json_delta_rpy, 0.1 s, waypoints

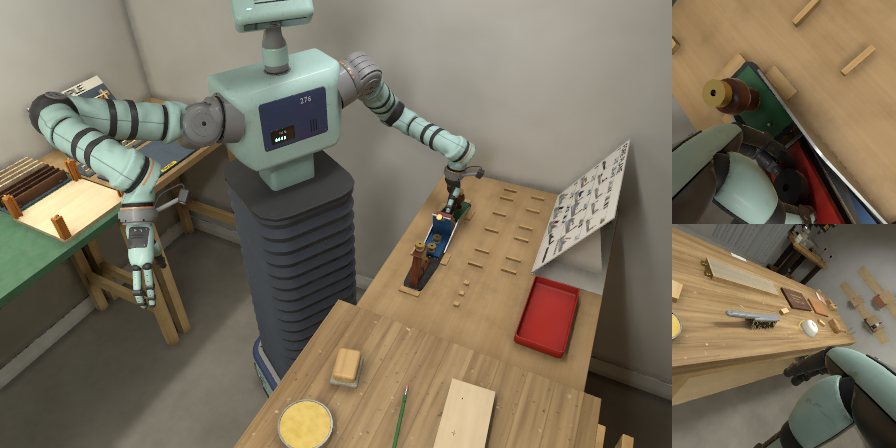R 397 -464 421, 0 0 -100, 87 -50 0, 81, tips 13 -10 103, 18 89 104, 3 90 105. L 216 432 73, 37 -59 -71, 48 -53 70, 37, tips 12 -13 104, 20 -66 105, 5 -59 105. Base. Camera 1144 -492 1081, -68 37 -63, 52 86 -5

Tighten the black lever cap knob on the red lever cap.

{"right": {"position": {"x": -0.3, "y": -0.6, "z": -0.1}, "rotation": {"roll": 0.1, "pitch": 0.0, "yaw": 0.0}}, "left": {"position": {"x": -0.4, "y": -1.1, "z": -0.2}, "rotation": {"roll": 18.5, "pitch": -18.0, "yaw": -30.3}, "grip": 0.42, "thumb": {"thumb_x": 0.2, "thumb_y": -2.4, "thumb_z": -0.5}, "index": {"index_x": 0.0, "index_y": 0.8, "index_z": 0.0}, "middle": {"middle_x": 0.0, "middle_y": 5.2, "middle_z": -0.1}}, "base": {"forward": 0.2, "left": 0.0, "turn_left": 0.0}}
